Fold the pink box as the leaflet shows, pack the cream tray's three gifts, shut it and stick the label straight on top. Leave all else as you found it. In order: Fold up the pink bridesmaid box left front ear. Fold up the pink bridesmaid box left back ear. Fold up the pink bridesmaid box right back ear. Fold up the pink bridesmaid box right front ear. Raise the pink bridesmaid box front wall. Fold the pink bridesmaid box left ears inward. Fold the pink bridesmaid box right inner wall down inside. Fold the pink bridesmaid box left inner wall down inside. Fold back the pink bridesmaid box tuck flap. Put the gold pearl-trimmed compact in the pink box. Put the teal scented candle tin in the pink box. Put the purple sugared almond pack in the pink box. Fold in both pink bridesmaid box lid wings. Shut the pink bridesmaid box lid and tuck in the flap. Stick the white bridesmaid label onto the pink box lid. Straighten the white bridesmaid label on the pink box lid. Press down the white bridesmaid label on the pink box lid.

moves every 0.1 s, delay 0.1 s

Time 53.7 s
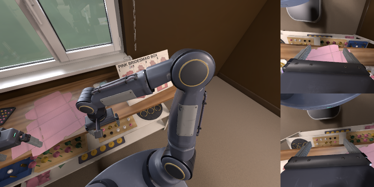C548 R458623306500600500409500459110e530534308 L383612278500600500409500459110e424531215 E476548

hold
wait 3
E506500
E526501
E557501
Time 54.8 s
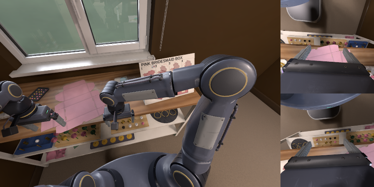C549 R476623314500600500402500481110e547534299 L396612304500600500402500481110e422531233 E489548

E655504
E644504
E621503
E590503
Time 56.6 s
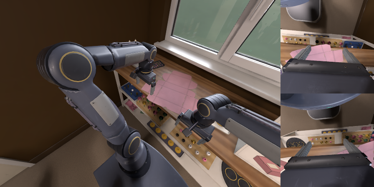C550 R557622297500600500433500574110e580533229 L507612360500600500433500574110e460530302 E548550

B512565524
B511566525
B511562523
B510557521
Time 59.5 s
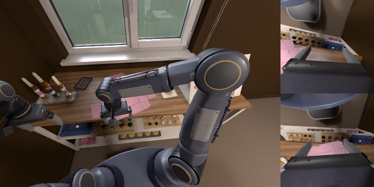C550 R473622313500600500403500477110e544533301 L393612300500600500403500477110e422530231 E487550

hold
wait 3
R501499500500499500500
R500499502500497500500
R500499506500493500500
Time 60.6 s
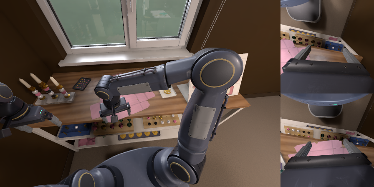C550 R472622316501600500407501464110e543534305 L393612299500600500403500476110e422530230 E486550

R501497524501476499500e501510518
R501497528501474499500e503511520
R502496531500472499500e504513521
R504496533500471499500e506515522
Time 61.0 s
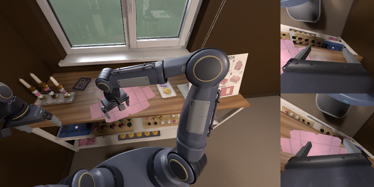C550 R471621326502600502423503436110e543539312 L393612299500600500403500476110e422530230 E486550

R507497535500471500500e508516522
R509497538500470500500e510518522
R512497539500471500500e511519521
R515498540500471500500e512520521
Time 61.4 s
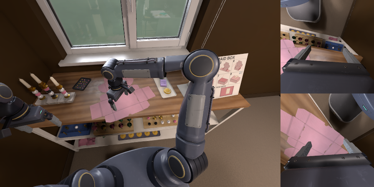C550 R473620340502600502456502410110e547545322 L393612299500600500403500476110e422531230 E486550

R518499539500473500500e514520520
R520500539500474500500e515521519
R522500536500476500500e515521516
R524500534500478500500e515520514
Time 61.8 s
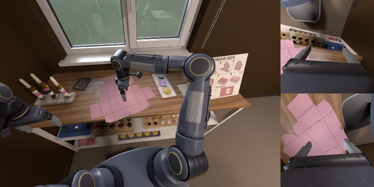C550 R479619357501600502495502400110e552554330 L393612299500600500403500476110e422530230 E486550

R525501531500480500500e515518512
R524502526500483500500e514516510
R522502523499485500500e512515508
R519502519499488500500e510513506
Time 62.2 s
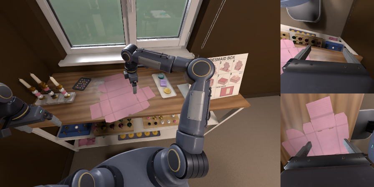C550 R490620372500600501528501404110e559562335 L393612299500600500403500476110e422530230 E486550

R516502513500491500500e508510505
R512501509500494500500e507507503
R507500505500496500500e503504502
hold
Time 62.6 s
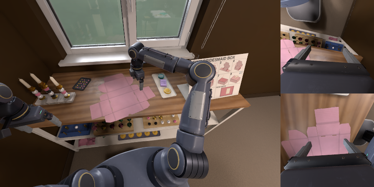C550 R497621379500600500542500409110e563566337 L393612299500600500403500476110e422530230 E486550

hold
R501499499
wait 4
R501499498
hold
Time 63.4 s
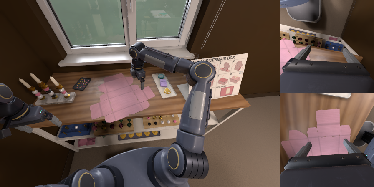C550 R497621379500600500543500410110e563566337 L393612299500600500403500476110e422530230 E486550

hold
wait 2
L502500501499502500500
L505502505498505501500
L509504509497508502500
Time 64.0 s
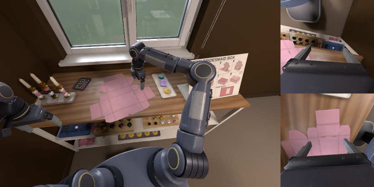C550 R498621379500600500543500410110e563566337 L393612299500600499403500477110e422530230 E486550

L513506512495511502500
L517508516494515502500
L521509519494518502500
L525511521494520502500e484506528
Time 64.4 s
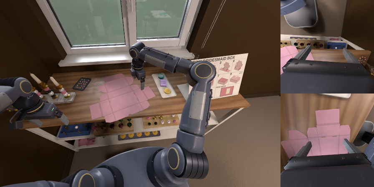C550 R497621379500600500543500410110e563566337 L398615304497600493400496493110e418531236 E486550

L528511522494522501500e480509529
L530512522495523500500e479511531
L535511524496525499500e479512533
L537510523498525498500e479515533
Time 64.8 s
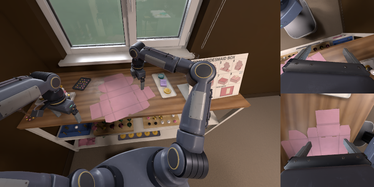C550 R498620379500600500543500410110e563566337 L409619314491599486403495525110e411534248 E486550

L538508522500524497500e478518531
L538505519501522497500e479520529
L537502518502521496500e480521528
L535500516503519495500e481522525
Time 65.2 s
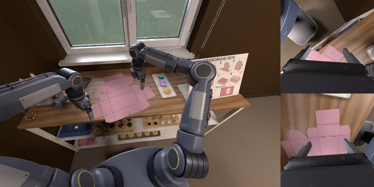C550 R498620379500600500543500410110e563566337 L426623324490599488420499560110e402541261 E486550

L531497514505516494500e482521521
L528496511505514494500e484520518
L523494509505512495500e487518516
L518495507504509496500e490515512
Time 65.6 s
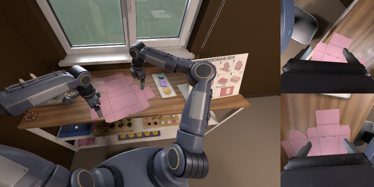C550 R497620379500600500543500410110e563566336 L439622330496600496436501577110e395549270 E486550

L513495505503506496500e492512509
L508496502502504498500e495508505
L504498500501502499500
hold
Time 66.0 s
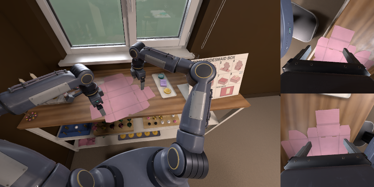C550 R498620379500600500543500410110e563566336 L444620332500600500442500582110e392554274 E486550

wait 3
L500499499
hold
L500499498
hold
hold
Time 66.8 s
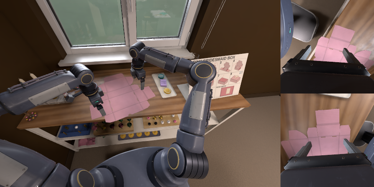C550 R498620379500600500543500410110e563566336 L444620332500600500442500582110e391554274 E486550

hold
R490517493500501500485 L500499499500500500460
R480535487500501500470 L500499499500500500460
R475543483500501500500 L500499500500500500460
R476542484e489517512
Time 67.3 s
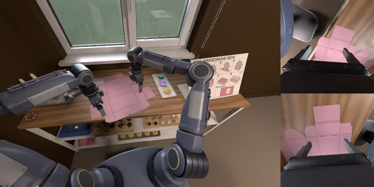C550 R495625377500600500542500409110e561568338 L444620332500600500442500582110e391554274 E486550

R481542487e490520513
R488538493 L501500499500500500460
R495528497 L501500499500500500460
R499518499 L500500499500500500460
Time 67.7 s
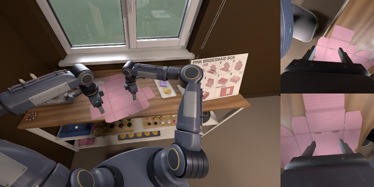C550 R486644372501600500541500409080e557575343 L444620332500600500442500582077e391554274 E486550

R501513499 L500499499500500500460
R501512499 L500499499500500500460
R500507499
hold
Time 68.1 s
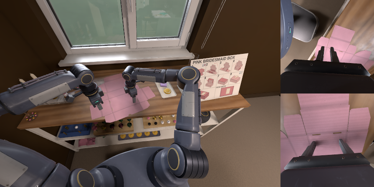C550 R485651372500600500542500409080e557578344 L444621332500600500442500582013e391554274 E486550

hold
hold
R500509500
R500511500500501501500 L500500499
R499512501500502501500 L496506500
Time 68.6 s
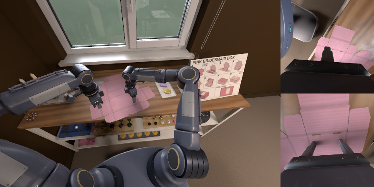C550 R485651372500600500542500409080e556578344 L444621332500600500442500582000e391555275 E486550

R497512501500504500500 L492512502500501500500
R496512502500505500500 L490515503500502500500
R495512502500505500500 L490516503500503500500
R495512503500505501500 L490516502
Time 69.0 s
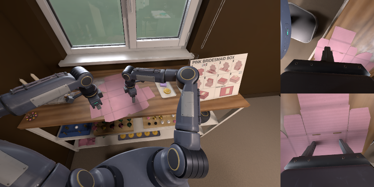C550 R484651373500600500540500408080e555578345 L441624333500600500443500582000e390556275 E486550

R494512503500505501500 L491515502501502500500
R494512503500505501500 L491515502501502500500
R494512502500505500500 L490515502500502500500e492511501
R494512502500505500500 L490516503500502500500
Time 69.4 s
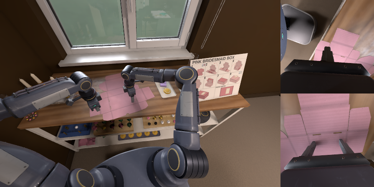C550 R483651374500600500535500406080e554578345 L438631334500600500446500584000e387559275 E486550

R494512502500505501500 L490516503500502500500
R494512502500505501500 L490515502500502500500
R494512502500505501500 L491515502500502500500
R494512502500505501500 L491515502500502500500
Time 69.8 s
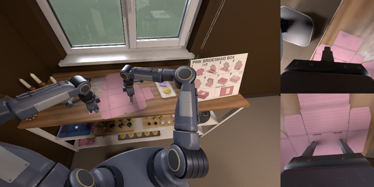C550 R482651374500600500530500405080e552578345 L433637335500600500449500586000e384563276 E486550

R494512502500505501500 L490515502500502500500
R494512502500505500500 L490515502500502500500
R495512502500505500500 L491515502500502500500
R498512499 L494509501
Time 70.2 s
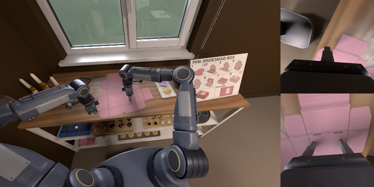C550 R480651375500600500525500403080e550578346 L429644336500600500451500587000e382566277 E486550

R501512497
R502512497e504506502
Re504508503 L501499500
hold
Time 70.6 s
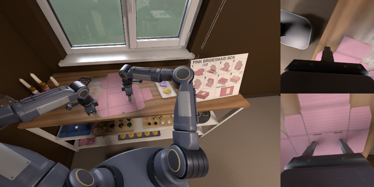C550 R480651375500600500522500403080e551578345 L427647336500600500452500588000e382567276 E486550

hold
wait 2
R501512498 L498504502500501500500
R500512500 L497508505e497510505
L499511505500501500500
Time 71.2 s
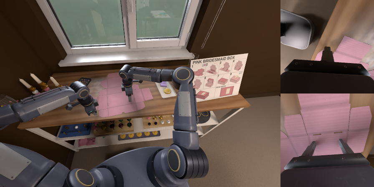C550 R480651375500600500522500403080e551579346 L427648336500600500453500588000e382568277 E486550

L502511503
L505507502
L506503501
R500512500 L508502501
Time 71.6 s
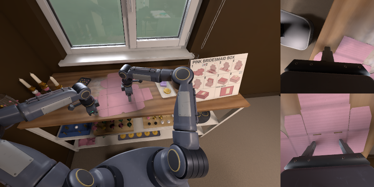C550 R480651375500600500522500403080e551579346 L427651338500600500454500589000e381571279 E486550

L510502501
L507501501
L505500501
L505496501
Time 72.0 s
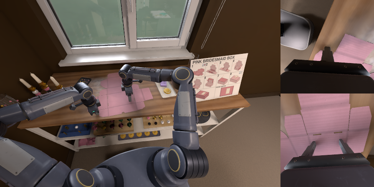C550 R480651375501600500522500403080e551579346 L429651338499600500454500589000e382570281 E486550

L505490501
L508482501
L511478502
L517478504501503499500e505495504
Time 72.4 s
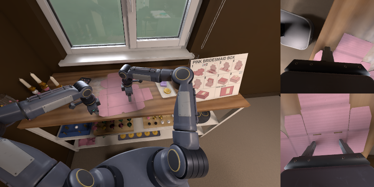C550 R480651375501600500522500403080e551579346 L429648338499600499453500589000e383568280 E486550

L523480506501506499500
L531486508500508498500
L537493509500508498500
L537503509500508499500
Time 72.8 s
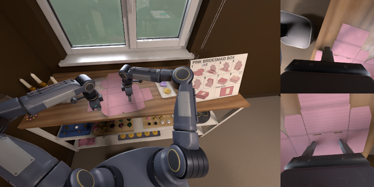C550 R480651376500600500522500403080e551579346 L435640340499600500458499591000e387567284 E486550

L535509509501509500500e515511528
L529517508501509500500
L521522506500509500500
L512521503
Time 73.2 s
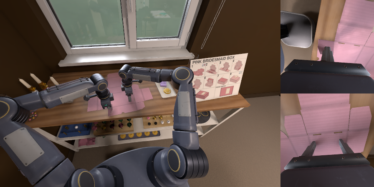C550 R479651375500600500522500403080e550579346 L451643344500600500472500596000e392571295 E486550

L504515500
L501509499
hold
hold
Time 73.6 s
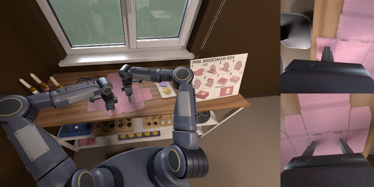C550 R479651375500600500522500403080e550579346 L454650345500600500476500597000e394574299 E486550

hold
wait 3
L495496509
L488490520
L475491530500497500500e496507501
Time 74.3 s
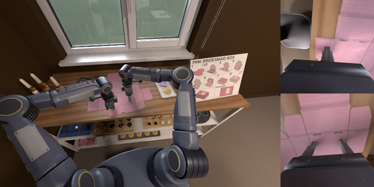C550 R479651375500600500522500403080e550579346 L453648347500600500476500597000e394574299 E486550

L464498534500494500500
L457503537500492500500
L456503537501491500500
L456503537501491500500e498514506
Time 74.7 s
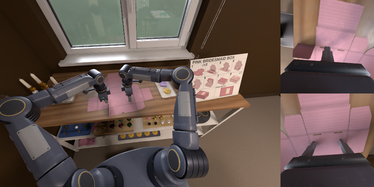C550 R479651375500600500522500403080e551579346 L438648362500600499468501595000e393577300 E486550

L456503537501492500500e501516509
L457503537500492500500e506517513
L460504535500492501500e510516515
L476507522500495501500
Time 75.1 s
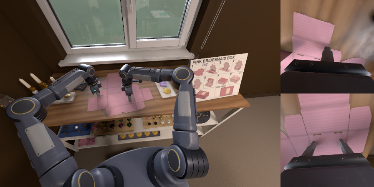C550 R480651375500600500522500403080e551579346 L420649377501600499457501590000e393583303 E486550

L494510508501498501500
L505506502
L507502501
L509502502
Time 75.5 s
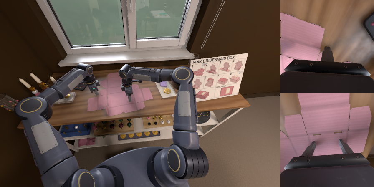C550 R480651375500600500522500403080e551579346 L417651381500600500454500589000e395587306 E486550

L510502502
L508502501
L506501500
L506496500
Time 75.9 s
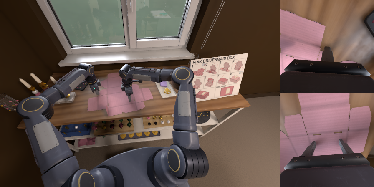C550 R480651375500600500522500402080e551579346 L418651382499600500454500589000e397587307 E486550

L506490500
L508483501
L512479502
L518478503500503499500
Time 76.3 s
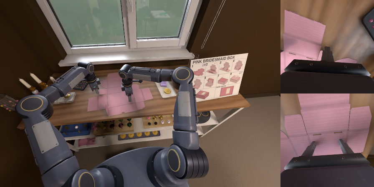C550 R480651375500600500522500402080e551579346 L419647382499600500454500589000e397585307 E486550

L524480505500506499500
L532485507500508498500e516500511
L539493508500509498500e518505514
L538503509500509499500
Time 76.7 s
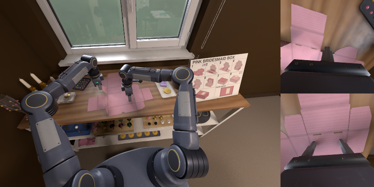C550 R479651375500600500522500402080e550579346 L429639384500600500461500592000e403582310 E486550

L536509509500509500500
L530517507500509500500
L522522505501509500500
L512521503
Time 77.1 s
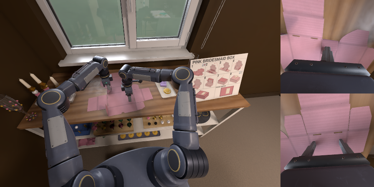C550 R479651375500600500522500402080e550579346 L442645388500600500473500596000e411585316 E486550

L505516501500502500500
L501509500
hold
hold
L499503499
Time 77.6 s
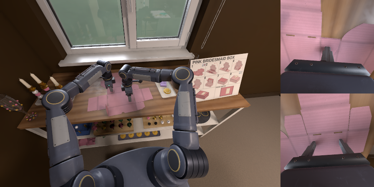C550 R479651375500600500522500402080e550579346 L444649388500600500477500597000e412588317 E486550

hold
hold
L499503499500500500500
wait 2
L499496489
L501490477500500500530
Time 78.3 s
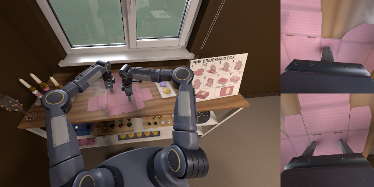C550 R479651375500600500522500402080e550579346 L444649388500600500477500597000e412588317 E486550

L507490467e478486483
R500509500500501500460 L512495463500500500540e480488484
R499498500500500500460 L511501469499500500540
R500486501500500501460 L507503478499500500540
